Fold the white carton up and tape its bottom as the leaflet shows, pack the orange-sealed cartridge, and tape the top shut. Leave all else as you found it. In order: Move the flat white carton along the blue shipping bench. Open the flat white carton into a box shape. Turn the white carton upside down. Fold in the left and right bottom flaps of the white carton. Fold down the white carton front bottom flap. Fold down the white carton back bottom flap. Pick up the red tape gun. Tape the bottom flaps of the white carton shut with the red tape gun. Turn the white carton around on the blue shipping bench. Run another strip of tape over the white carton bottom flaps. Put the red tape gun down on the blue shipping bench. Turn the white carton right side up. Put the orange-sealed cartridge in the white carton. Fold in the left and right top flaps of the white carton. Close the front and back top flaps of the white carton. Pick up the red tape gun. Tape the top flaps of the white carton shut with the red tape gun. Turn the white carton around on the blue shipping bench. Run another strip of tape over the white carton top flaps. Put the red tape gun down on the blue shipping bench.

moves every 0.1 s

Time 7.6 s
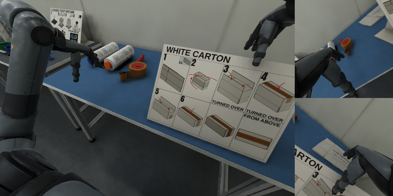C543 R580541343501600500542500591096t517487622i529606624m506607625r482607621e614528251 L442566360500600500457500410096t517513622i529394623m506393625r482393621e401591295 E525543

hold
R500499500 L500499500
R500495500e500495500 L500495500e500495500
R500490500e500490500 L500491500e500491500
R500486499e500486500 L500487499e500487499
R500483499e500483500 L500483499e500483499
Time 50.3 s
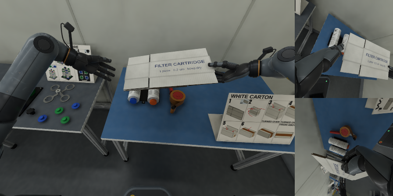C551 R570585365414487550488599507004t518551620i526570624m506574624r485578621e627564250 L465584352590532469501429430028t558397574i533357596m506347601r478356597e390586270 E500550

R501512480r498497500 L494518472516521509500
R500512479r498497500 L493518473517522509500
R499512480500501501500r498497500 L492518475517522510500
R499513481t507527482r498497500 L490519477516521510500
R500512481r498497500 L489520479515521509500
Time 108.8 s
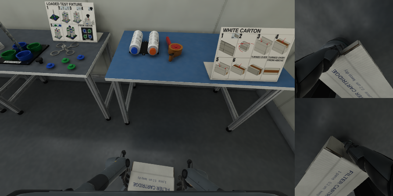C552 R535743271410543503541588474028t558603574i533643596m506653601r478644597e580621231 L485743277588543478546412514028t558397574i533358597m506347602r478356597e439625242 E500552

R486500502 L514500498
R486500502 L514500498
R485500502 L515500498
R484500503500500501500i500499501r500499501 L514500498
R485499503t499500500r500499502 L512500498m500500499
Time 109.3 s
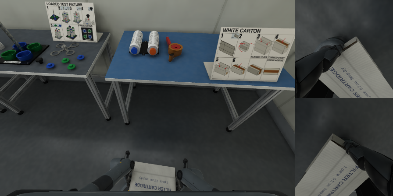C552 R531743271411545502543586474030t558603573i534645594m506655599r478646594e578622231 L490743277587544479548413514028t558397574i533357596m506347601r478355596e442625241 E500552

Rr500497504
Rt500500501m500497504 Lm500501500
Rt501500501i500498503r500497504
Rt500500501i500497504m500496504 L510498498t499500501m500500501
R487493502m500495505r500497505 L510493498499501497500m500499500r500502502
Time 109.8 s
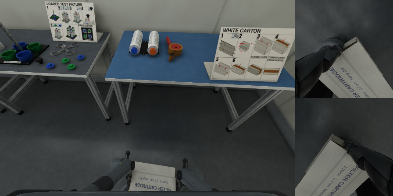C552 R531743271411546502544586473030t559603574i534644594m506655599r478646595e577622231 L490743276587545479548414514029t558397574i533357596m506346600r478355596e443625241 E500552

R486488502t500499501i499496505 L510488499m500500501
R486485502t501499501i499496505m500496505 L512486499t501501501m500502502
R487484501t500499501m500496505r500498503 L512485499m500501502e492500491
R486485502 L513485498i500502502m500502502r500503504e490499492
R485485502r500497504e507497496 L513485498t501501500i500502503m500503503e491499494
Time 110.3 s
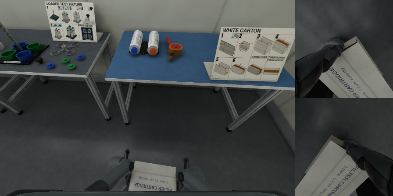C552 R530736271411546503544586473028t557603574i533643596m506653601r478645596e582620225 L490736276586546479549414514029t558397574i533356595m506346600r478354595e437624234 E500552

R485485503i500497503m500496504r500497504 L514485498m500502502r501504505e494499494
R485486502t499501500 L514486498t501501500i500503503m500503503
R485490502t501500500m500496504 L514491498t500501500i500501502m500503504
Rt500501500r500496503 L514495498
Rr500497502 Lt502501500i500503503m500504504r501505505
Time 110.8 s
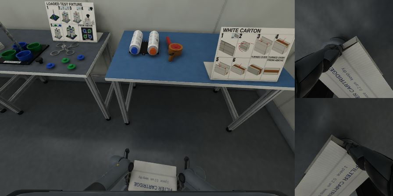C552 R530732271411546502544586473028t559603574i533643596m506653601r478645597e586618223 L490732277586546479549414514029t554396574i534356595m506346600r478354595e433624231 E500552

Rt500500501r501496503 Li500502502
R486496504t501499501i499497504r500497502 L514496500500501496500t505501500m500504505r501505506
R486488514505500504500r501496503 L515488509503500495500t504501501i499503504m500504505r501505506
R485479525508499504500t499500501r500497501 L514479519506500494500t503501501
R485474529509499504500m500496505r500497502 L514475524508500494500t501501501i499504504r501506506
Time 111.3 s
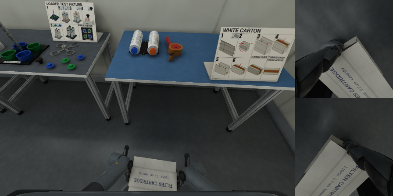C552 R530727278412547504545587479029t560603574i533643596m506653601r478645597e587617222 L490726283586547482549413508028t557396574i533357596m506346601r478355596e431623230 E500552

R485474529510500504500i499496504r500498500 L514475524508500494500t503501501r501506506
R485475527510499504500m500496505r500497501 L515475524508501494500m500504505
R485474528510499504500t499500500i499496503 L515474525508501494500
R485474528510499504500 L515474525508501494500i499504504r501506506
R485474528510499504500t498501500m500496504 L514475524509501494500
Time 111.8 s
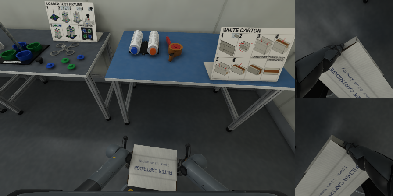C552 R531714293413547512547588494028t558603574i533643595m506653601r478644595e590615220 L490714297587548490547412494028t558397574i533358596m506347602r478356597e428622228 E500552

R485475526510498504500i499496505 L514475522509501494500i499504505m500505505r501506507
R485474526510498503500r500498503 L515474521508501494500i500503504e497499503
R485473525510498503500m500495505 L515473521508501494500m500504504e496499503
R485472524510498504500t499500501m500495506 L515472521509501494500m500503503r501505506
R485472522510498504500r500497504e504499503 L515472519509501494500
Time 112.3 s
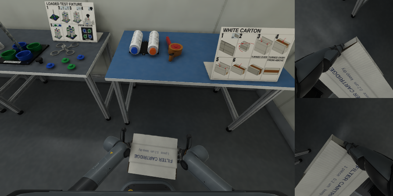C552 R531700306414547520549587509028t558603574i533643595m506654600r478644595e591614219 L490700310588547499546414479028t558397574i533358597m506347602r478356597e425622228 E500552

R485471522511497504500t500499501e503499503 L515471518509502494500r501505505
R485470521511497504500t499500501e501500501 L515471517509502494500t501500500m500503503r501504505
R485470519511497503500r501496506 L515471516509502495500i500503503
R485470518511497503500i499495506 L515470514509502495500
R485469518511497504500t500499500 L515469514510503494500r501505505
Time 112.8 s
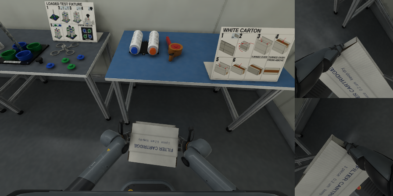C552 R531685316415545527551582525028t558603574i533643596m506653601r478644597e592613217 L490685320589545508545418464028t558396574i533357596m506347601r478355597e424621226 E500552

R486468517511497504500t501499500r500497504 L515469513510503494500r501506506
R486468516512496503500t501499500 L516469512510503495500r501505505
R485468515512496503500 L515468511510503495500t502501501
R485468515511496503500t503499501e502499502 L515468511510503494500r501506505
R485467515511496503500m500496504r501496504e502499504 L516468511510503495500
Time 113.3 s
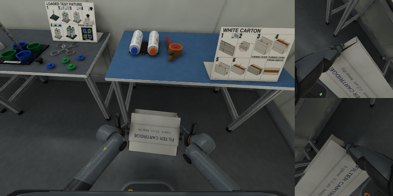C552 R531668324415540535552575540028t557604574i533643596m506653602r478644597e592612215 L490668328590541517543425449028t559397574i533357596m506347601r478356596e423621224 E500552

R486468514512496503500t502499501e501500503 L516469510510503495500
R485468513512496503500i499495505 L516469510510504495500r501505505
R485467513511496502500m500495504r500497503 L516468509510504495500r501504505e497500506
R485467513511495502500 L516468509510504495500
R485468512511495502500 L516469509510504496500m500504504
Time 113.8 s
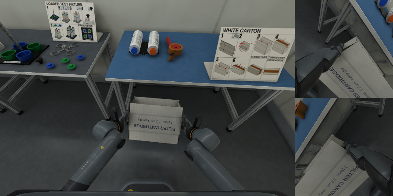C552 R531651331416535542554565554028t558603574i533643596m506652601r478644597e592612214 L490652335591535525542436436028t558397574i533357596m506347601r478355596e422620223 E500552

R486468511511495502500m500497504 L517468508510504496500r501507507
R486467511511495502500 L517467507510505496500t501501501
R485467510511495502500 L516468506510505497500m500504505r501507507
R485467509511495502500i499494506m500495505e503501508 L516467506510504497500r501506507
R485467509511495501500e505501509 L517467506510504496500m500504505
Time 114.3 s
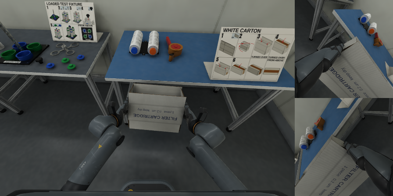C552 R532634337416528547554552565028t558603574i533643596m506653601r478644597e591612213 L491634340591528532542448426028t558397574i533357596m506347601r478356597e424620222 E500552

R485466509511494501500t501499500e503501510 L517467506510505496500
R485467508511494501500i499494507m500495506e502501509 L517467505510505497500
R485467507511494501500m500494507e503502510 L517467504510505497500
R485466507510494501500t500500501e504502512 L517466504510505498500i499503504
R485466507510494501500t502499501m500495505e504502513 L517467504510506498500
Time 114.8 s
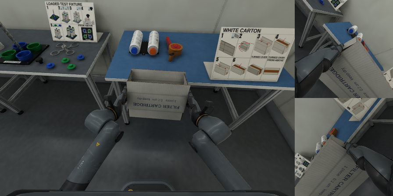C552 R532616341416520551555538574027t557604574i533643596m506653602r478644597e591613214 L491616344591521537542462418028t558397574i533357596m506347601r478355597e425621224 E500552

R485468508510494501500t501500501e504502515 L517468505510506498500
R485469509510494500500t503499501e505503518 L517469506509506498500
R485471512509494500500e505503522 L518471510509506498500
R485474516508494500500t503498501i499493507m500495506e505503526 L518476513508505498500t502502501r501507508
R485479521507494500500t503498501e505503531 L517480518506505498500i499503503
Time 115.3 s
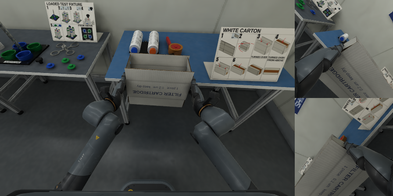C552 R533602347416513553555526580028t558603574i533643596m506653601r478644597e590615220 L491602350591513540542475413028t557397574i533357596m506347601r478355597e427622230 E500552

R485483524506494500500e506503535 L517483521505506499500
R485488528504494500500e506502538 L517487525505506499500r501506507
R485491531503494500500t502499501e504501541 L516491529t505502501i499503504r501507507
R485495535502495500500t501499501e503500543 L516495533502506500500m500505505r501508508
R485498538t502499500 L516498536
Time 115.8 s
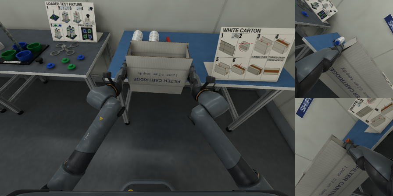C552 R533597364416510554555521581028t558603574i533643596m506653601r478644597e590617236 L491597366591510540541479411028t557397574i533357596m506347601r478356597e427622245 E500552

R485500539 L516499538i499502503r501507507
R485500540 L516500538t503501500
R485500540t501499501i499493508 L516500537i499503503e499487541
R486500539501495500500t503499501 L515500537e499485540
R486501540 L515500538e500483540
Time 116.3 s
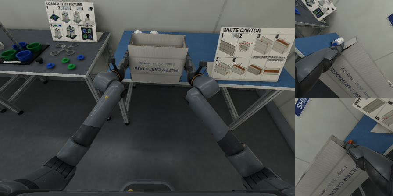C552 R532598385416510554554521581028t558603574i533643597m506653602r478644597e588615256 L491599388591510539541479411028t558397574i533357596m506347601r478356597e428617264 E500552

R485501540t502499500 L515500538e502481539
R486501540t502499500i499494507m500495505r501497504 L515500538i499504504m500505506e503479539
R486501539i499494506 L515500537e503477538
R486500540t502499501i499495506 L515499538e504474539
R486499537t501499501i499494507 L514499536e505472536
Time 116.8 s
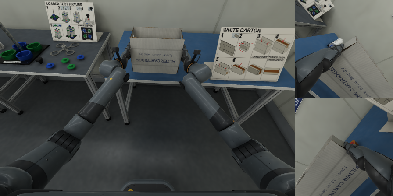C552 R532600407416510553554521581028t558603574i533643596m506653601r478645597e584608275 L492600410592511539540479411028t558397574i533357596m506347601r478356597e430608282 E500552

R486499522t502499500i499495506 L514498521e503480524
Rt502499500i499493507 Li499504504r501507507e500490511
Ri499494506
Rt501499500 L514496496501504499500t502501500i499504505
R485498500i499494505m500496505 Li499503504
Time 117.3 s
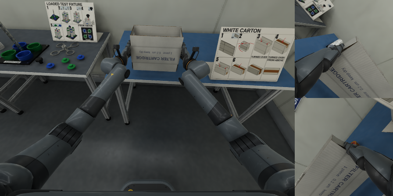C552 R532599411416511553554521581028t557603574i533643597m506652602r478644597e582606280 L491600414591510540541480411028t558397574i533358597m506348602r478356597e432604287 E500552

Lt501501500i499504505m500504504
R486499500 L515498498i499504504
R486502500i499494506r501497503 L515501498
R486506501m500497504 L515504499t501501500i499503503
R486509502r501497502 L515507500t502501500r501506506
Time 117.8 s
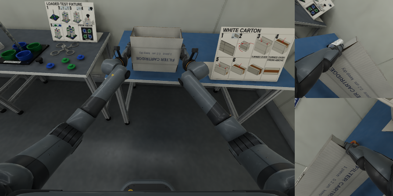C552 R532602412416511553554521581028t556603574i533642596m506653602r478644597e582606280 L491602414591510540541480411027t556396574i533358597m506348602r478357598e432604287 E500552

R486510502m500497503 L515508501t503501500
R486509502m500496504 L515508500m500503503
R486508502r501498502 L515507500
R486508502t501500500m500497503 L515506500t504502501
R487508502t499500500i499494507 L514506500i499503503
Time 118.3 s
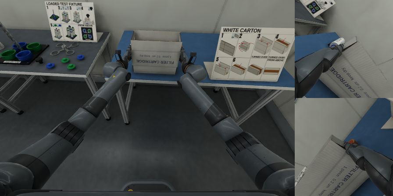C552 R532607414416510553554520582027t557603574i533642597m506653602r478643597e580607280 L492608416591510540541480411028t557397574i533358597m506348602r478357597e433603288 E500552

R493504500t498501500m500497502 L508503500
R500504499t496501501m500497502r500499502 L501501500t504501500r501506507
R506503500m500498501 L495500500t504501500i499503504
R511502499i499496504m500498500 L489500501i500501502r501504505
R515500499t502500500i499497503r500501499 L485499501t498499500i500499500m500499499
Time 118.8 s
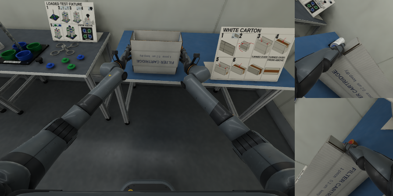C552 R536608413414510551551520583022t553604574i533637603m506649607r478643599e584604280 L488609416593510537538480410027t562398574i533360600m506351605r479362604e428601290 E500552

R518498499499499501500t504500500i500503497m500503496 L483498501499501500500i500497497m500497497r500497497
R519495499495499501500t504499499i501506494m500504495e525480503 L482495502495501500500t498499500r500496495e479485505
R519493500491499501500m500503498r500501499e530472506 L481493503490501501500t498499500i500498497m500498498r499495495e479481507
R520492502487500501500i500502497m500502498e530465508 L479492505487500501500i500499499r500496496e482479508
R519492503486500501500t498501500i500501499 L481492506486500501500
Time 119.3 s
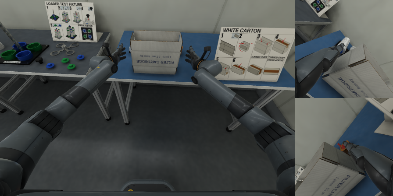C552 R547606413414516548550534579029t561602573i533642598m506653602r478644597e598593282 L477606418593516534537466414029t559397574i533357596m506347602r478356598e418593292 E500552

R512494501491500500500t497502501i500501499 L489495504491500501500r500498498
R505498500t498501500 L496498501i500499499r500498498
Lt501500500i500499498
hold
hold
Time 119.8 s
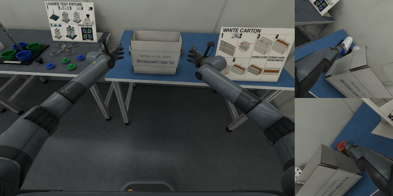C552 R549605414414519547550538577028t558603574i533643596m506653601r478644597e601587284 L476606419593518533538462416029t560398574i533358598m506347602r478354595e417589294 E500552

Lt497499500i500499498r500501501
Rt499500500 L501500500i500499498
L501500501i500499498
Lt499500500i500498497
Lr500501500
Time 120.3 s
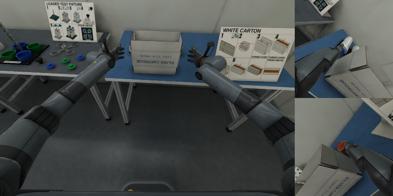C552 R549605414414519547550538578028t557603574i533643596m506653601r478644597e601587284 L476606419593518533538462416027t557397574i533360600m506347602r478355597e417589294 E500552

Lt501500500i500497497
hold
R500498500 L500498500i500497497
R500494500e501493500 L500494500i500498497e499494500
R500488500e501487500 L500488500t501500500e499487500
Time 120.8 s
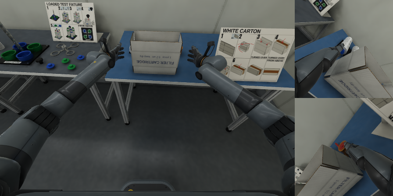C552 R549605414414519547550538577028t557603574i533643596m506653601r478644597e602587284 L476605419593518533538462416028t559397574i533357597m506347602r478356597e417590294 E500552

R500482499e500482500 L500481499e500482500
R499477499e500479500 L500477499i500499498e500480500
R499474499e501478500 L500475499t497499500i500499498e500478500
R500475500e501478500 L500476500t497499500i500499498e499478500
R501479500e500479500 L500478500t499500500i500498497e500479500
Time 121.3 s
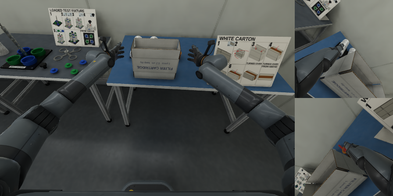C552 R549603414414519547550538578028t558603574i533643596m506653601r478644597e602587284 L476604419593518533538462416027t557397574i533360600m506347602r478356597e416590294 E500552

R500479500e500479500 L500478500e500479500
R500480500e500479500 L500479500e500479500
R500480500e500480500 L500481499e500480500
R500479500e500480500 L500480500e500480500
R500479500e500480500 L500480500e500480500
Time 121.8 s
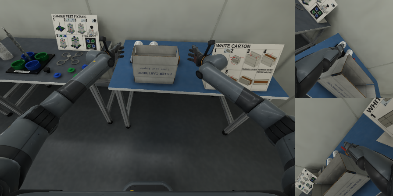C552 R549603414414519547550538578028t558603574i533643596m506653601r478644597e602587284 L476604419593518533538462416027t558397574i533360600m506347602r478356597e416590294 E500552

R500481500e500480500 L500480500e500480500
R500480500e500480500 L500479500e500480500
R500481500e500481500 L500481500e500480500
R500481499e500481500 L500481499e500481500
R500480499e500480500 L500480500e500480500
